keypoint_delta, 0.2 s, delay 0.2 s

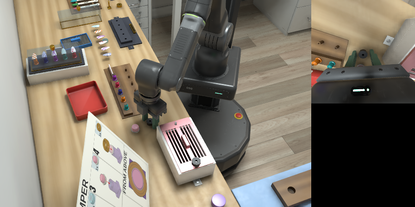R -13 919 746, 0 100 -1, 70 0 -72, 40. Camera 932, 1 74 67, 100 -1 0

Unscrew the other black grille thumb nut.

R502480500501499497494500503
